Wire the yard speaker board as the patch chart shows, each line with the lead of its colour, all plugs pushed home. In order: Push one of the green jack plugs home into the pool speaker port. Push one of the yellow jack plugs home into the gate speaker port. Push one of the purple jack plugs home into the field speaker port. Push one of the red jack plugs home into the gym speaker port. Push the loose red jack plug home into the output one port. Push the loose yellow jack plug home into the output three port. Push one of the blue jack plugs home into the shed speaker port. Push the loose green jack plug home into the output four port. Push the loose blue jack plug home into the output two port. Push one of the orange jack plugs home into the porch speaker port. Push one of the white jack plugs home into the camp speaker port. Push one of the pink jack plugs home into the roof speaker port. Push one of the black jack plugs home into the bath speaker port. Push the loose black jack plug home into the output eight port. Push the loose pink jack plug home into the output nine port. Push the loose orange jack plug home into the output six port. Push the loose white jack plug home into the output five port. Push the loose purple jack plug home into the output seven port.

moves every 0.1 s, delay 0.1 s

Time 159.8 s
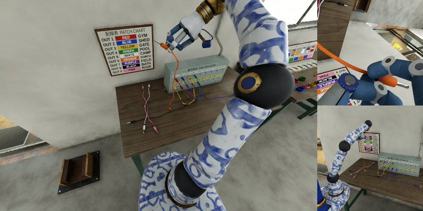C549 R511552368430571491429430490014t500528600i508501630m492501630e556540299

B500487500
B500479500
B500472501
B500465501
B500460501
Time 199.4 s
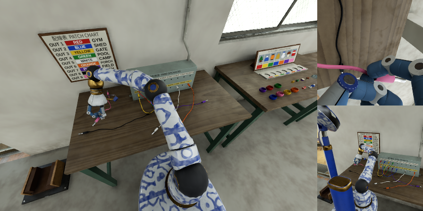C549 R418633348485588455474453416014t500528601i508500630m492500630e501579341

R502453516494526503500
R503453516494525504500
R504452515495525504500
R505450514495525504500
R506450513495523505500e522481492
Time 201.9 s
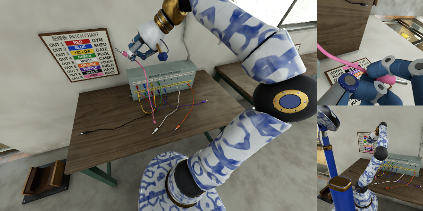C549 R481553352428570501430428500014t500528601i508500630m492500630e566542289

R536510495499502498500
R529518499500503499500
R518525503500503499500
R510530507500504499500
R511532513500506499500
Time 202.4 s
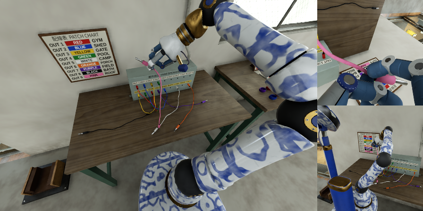C549 R494564352429570505430429505014t500528601i508500630m492500630e577546283

R518531517500508498500
R527526523499510497500
R532522527499512497500
R535521529500513497500
R536521529500513496500
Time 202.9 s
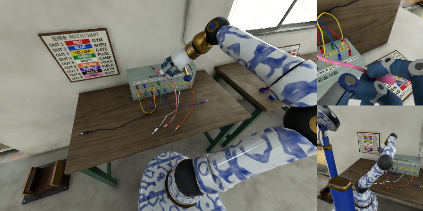C549 R509579366434573517429432519014t500528601i508500630m492500630e580549281

R535523530499514496500e495497500
R533525530499514496500
R532527529499514495500
R531529529498515495500
R529531529498515495500
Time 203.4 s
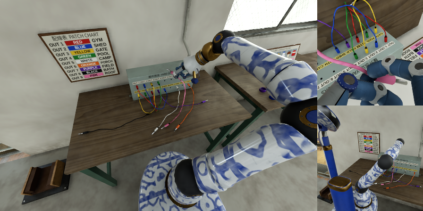C549 R527594382446578530432438540014t500528601i508500630m492500630e578548284

R527533529498515494500
R526534529498516494500
R525535529497516495500
R524537527497515496500
R522538526497514496500
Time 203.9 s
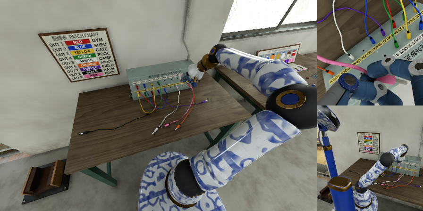C549 R542614398462585538441447561014t500528601i508500630m492500630e576549294

R520539524497513496500
R518540522497512496500
R516541520497511496500
R514542519497511497500
R513543518497511497500
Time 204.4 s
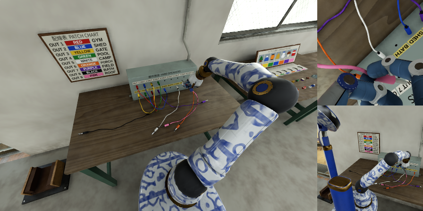C549 R552637410476589538453455576014t500528601i508500630m492500630e575555309

R513543517497510497500
R512543517497509498500e499520527
R512542519498509498500e499523527
R508537522498508498500e495524528
R502529525498506498500
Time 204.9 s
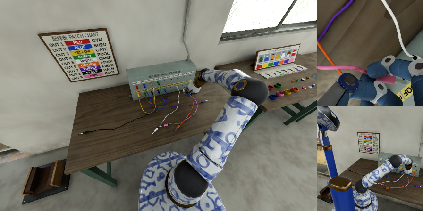C549 R559660419485592536465461585014t500528601i508500630m492500630e573567324

R497518524499504499500
R494509521
R496503512
R498501504
hold
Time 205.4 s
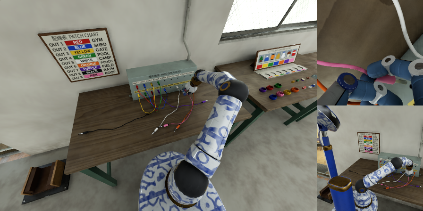C549 R558666428487593535468463587014t500528601i508500630m492500630e570574331

hold
R499497505498502499500
R497495509495504498500
R496495511494504498500
R496495510494504498500
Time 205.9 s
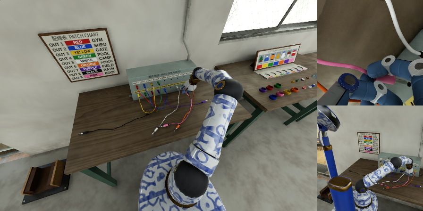C549 R557664431490595530471469590014t500528601i508500630m492500630e566576336

R499498509
R500502509499501499500
R501503508
R501502506
R499500505
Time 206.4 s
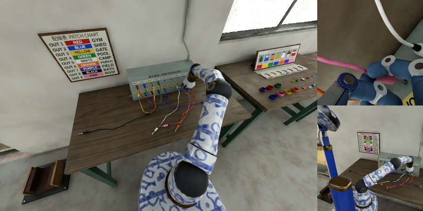C549 R557665435492596527473472592014t500528601i508500630m492500630e562580340

R497499505
R498499503
hold
hold
hold
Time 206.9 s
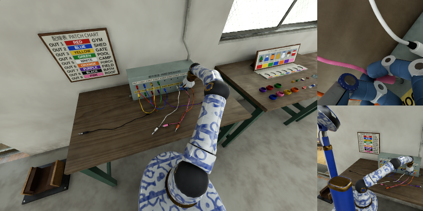C549 R556665437493596527472472592014t500528601i508500630m492500630e561582341

hold
R498499504504500501500
R497500509507500503500
R497499512509500503500
R495500513510500503500
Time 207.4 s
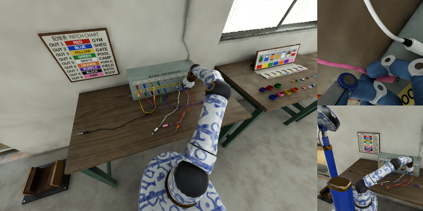C549 R555665440490593535474464589014t500528601i508498629m492498629e563582340

R495499514511501503500
R495500515511501503500
R494500515510500503500
R495500514509500503500
R496500512m512505496
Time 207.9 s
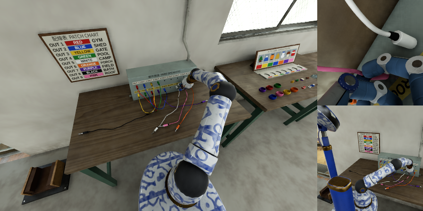C549 R553665445486586550477448582018t500528601i509492625m492493625e566581339

Rm509505498
R496500509501500500500t500500501i489507498
Ri491506498
hold
Rt500489514i499513509m501510508
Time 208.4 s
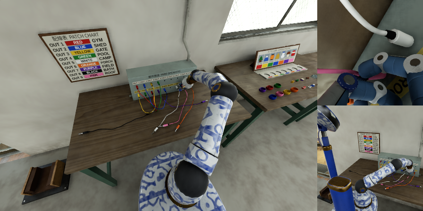C549 R553664446486584552477446581021t500528602i508489623m491490624e567581338

R498500503t500462529i505519511m494516511
R499501499t500459527i511525512m488522512
R499502498t500466519i512527510m487524509
R501506497t500472515i509522506m493520504
R503497495t500473512i501503499m500504499
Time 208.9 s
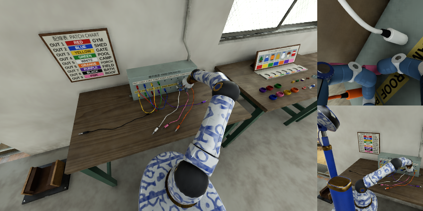C549 R554662444486584553477445581019t500496624i519515636m480513636e567578336

R502485492t500473512i497495497m504497497
R494474483500497501500t500479508i495493497m504494497
R484467473501493502500t500493503e512474474
R474471465501489503500t500508498e514475471
R465478461500486504500t500512497m501499500
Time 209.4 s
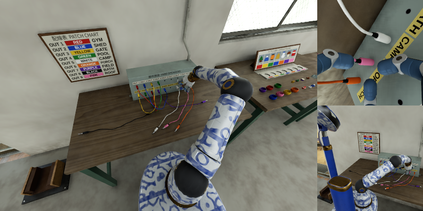C549 R547650433479583552471444578028t500471636i516509633m484509633e571567325

R459483459499484503500t500511497
R456486460499483503500
R454488462499484503500
R452490463498484502500
R451492464498483502500
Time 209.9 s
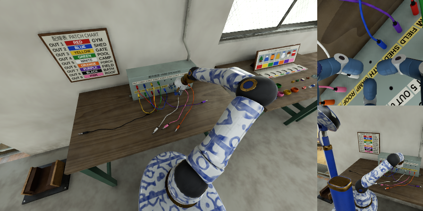C549 R523642411462582543453443567020t500482633i515509633m484509633e573558314

R450494466498484501500e500497496
R448496468498484501500e496498501
R447497469498484500500e491497505
R446499470498484500500
R446501471498485499500
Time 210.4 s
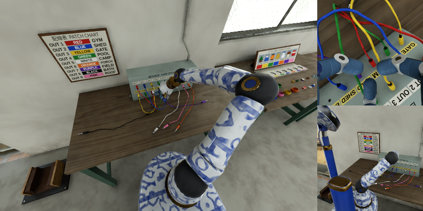C549 R495639393451582528436444552020t500482633i515509633m484509633e569555315

R445502473499485499500
R445503474499485499500
R445504475499486498500
R445505477499486498500
R444505478500486498500
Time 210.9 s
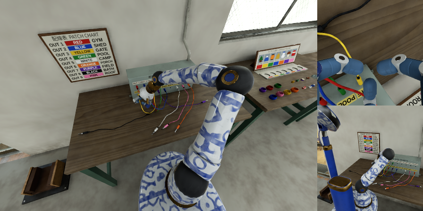C549 R464642379448585512422448533020t500482633i515509633m484509633e554555324

R444507478500486497500e465508521
R443507478501486497500e462510521
R443508480501487497500
R443509480501487497500
R443510481501487497500
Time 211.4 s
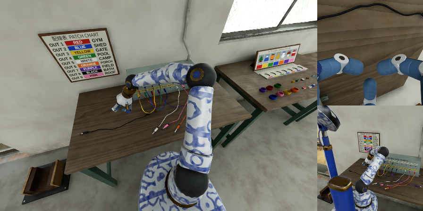C549 R433646367452588500413453511020t500482633i515509633m484509633e531560335

R443510481502487498500
R443509481502487498500
R443509480502487497500
R443510481503487497500
R443510481503488498500e446531498
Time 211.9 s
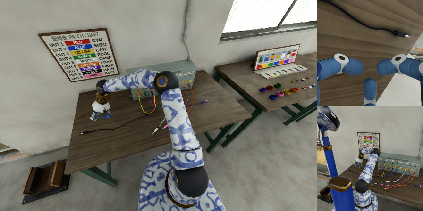C549 R402652356459591491410458486020t500482633i515509633m484509633e503572338

R444511481503488498500
R448516483502489498500
R456520486502490499500
R473523491502494500500
R490522497
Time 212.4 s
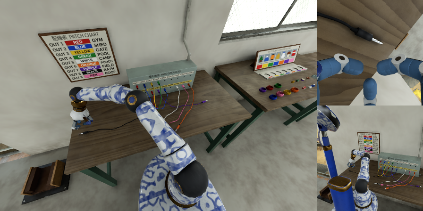C549 R378662347465593486413463468020t500482633i515509633m484509633e477591332

R498513501501500501500
hold
hold
hold
Rt500507503
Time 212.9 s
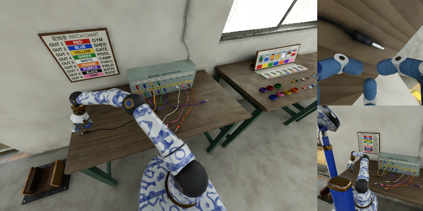C549 R377666347464593487413462467020t500482633i515509633m484509633e476592332

Rt500512504
Rt500517496
Rt500521487
Rt500521486
Rt500519484
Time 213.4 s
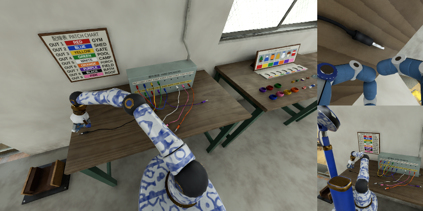C549 R377666347464593487413462468012t500506625i515509633m484509633e476592332

Rt500517482
Rt500515481
Rt500511486
Rt500506492
hold
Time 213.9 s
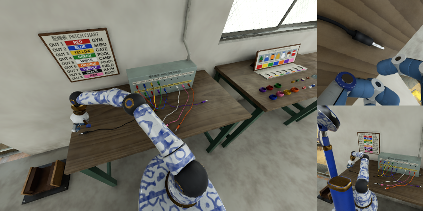C549 R377666347464593487413462468026t500528603i515509633m484509633e476592332

hold
R508504498500500499500
R515508496t500500501
R520510495500501499500
R521512495
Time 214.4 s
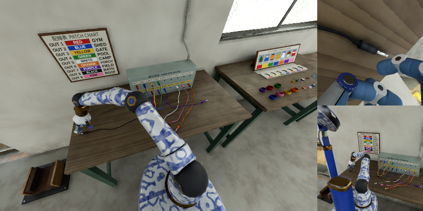C549 R383669345465593488413463468027t500528602i515509633m484509633e481589335

R517513496500500499500
R512514497500500499500t500500498
R506514498
R503512500
R501507500
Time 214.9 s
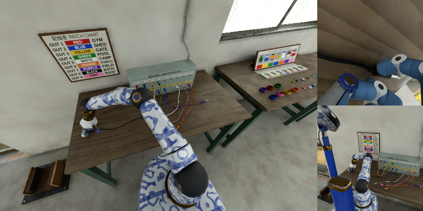C549 R388676344466593488412464468027t500528601i515509633m484509633e484588337

R500502500
R500500500t500500501
hold
Rt500500502i493495502m508496502
Ri491495499m509495499
Ri489494495m511494495
Rt500500498i488493491m512493491
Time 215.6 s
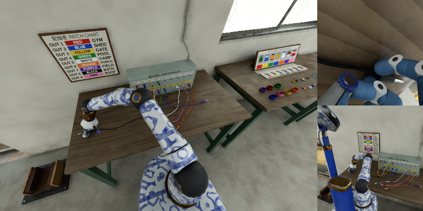C549 R388677344466593488412464468018t500528603i510505634m490506634e484589337

Ri487493490m513493489
Ri487495488m513495488
Ri486498489m514498489
hold
Rt500500501
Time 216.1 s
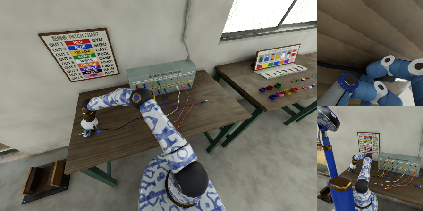C549 R388677344466593488412464468014t500528600i508500629m492500630e484589337

hold
hold
R501489500500501500500
R502476499499502501500e508487500
R503466498499503502500e512482500
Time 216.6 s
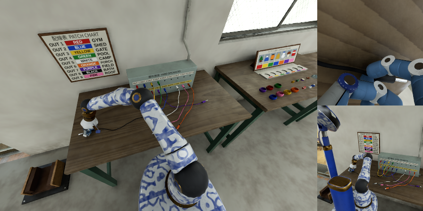C549 R389673344466593488412464469014t500528601i508500629m492500630e486586337

R503461499499504502500e513478497
R503458499499504503500e514477496
R504455498499504503500e515476495
R507453499499504503500
R508452498499504504500
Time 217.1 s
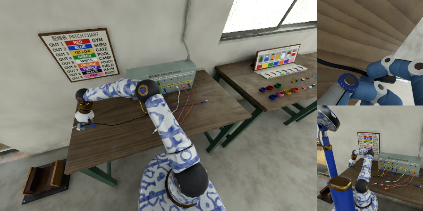C549 R390651343460591490412459477014t500528601i508500629m492500630e494573334

R510451499499504505500
R512450499498504505500
R513449499498504505500
R513449499499504505500e524480492
R514450499499504505500e524482491
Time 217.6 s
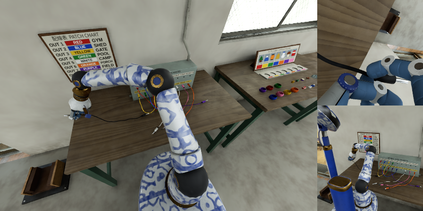C549 R396623343451587492415450485014t500528601i508500629m492500630e507559329

R516451500498504505500
R517451500499504505500
R519452500499504505500
R521454500499504505500
R523455501499503505500
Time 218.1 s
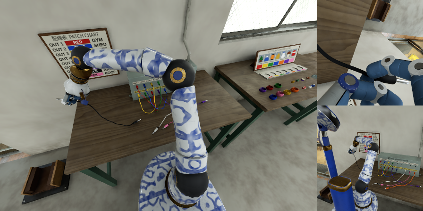C549 R405596343442581495419442493014t500528601i508500629m492500630e520548321

R524456501499503505500
R525457502499504505500e524490487
R526457502500504505500e523491487
R526458502500504505500
R529463503499504504500
